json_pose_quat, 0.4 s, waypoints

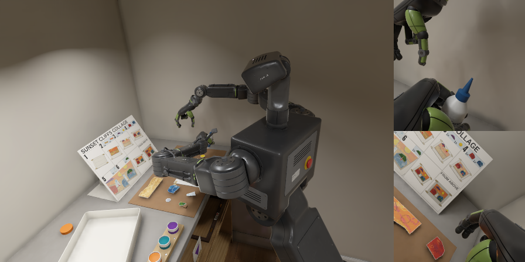R 677 -176 187, 1 0 -100, 82 57 1, 62, tips 15 8 124, 24 85 125, 6 85 125, -10 40 66, -21 39 60. L 533 -231 104, 3 -76 -64, -91 24 -34, 5, tips 15 -33 123, 21 -55 125, 4 -52 124, -12 -53 122, -27 -60 109. Base. Camera -307 643 769, 66 -61 -44, -70 -70 -9
{"right": {"position": [0.677, -0.176, 0.187], "rotation": [0.001, 0.463, 0.886, 0.003], "gripper": 0.062, "thumb": [0.015, 0.008, 0.124], "index": [0.024, 0.085, 0.125], "middle": [0.006, 0.085, 0.125], "ring": [-0.010, 0.040, 0.066], "little": [-0.021, 0.039, 0.060]}, "left": {"position": [0.533, -0.231, 0.104], "rotation": [0.215, 0.497, -0.758, 0.362], "gripper": 0.005, "thumb": [0.015, -0.033, 0.123], "index": [0.021, -0.055, 0.125], "middle": [0.004, -0.052, 0.124], "ring": [-0.012, -0.053, 0.122], "little": [-0.027, -0.060, 0.109]}, "base": [0.000, 0.000, 0.000]}

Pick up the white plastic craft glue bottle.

{"right": {"rotation": [0.002, 0.463, 0.886, 0.002], "index": [0.023, 0.086, 0.125], "ring": [-0.010, 0.040, 0.067], "little": [-0.021, 0.040, 0.060]}, "left": {"position": [0.539, -0.180, 0.121], "rotation": [0.040, 0.458, -0.844, 0.275], "gripper": 0.000, "thumb": [0.016, -0.041, 0.121], "index": [0.021, -0.050, 0.123], "ring": [-0.012, -0.051, 0.121], "little": [-0.027, -0.059, 0.109]}}
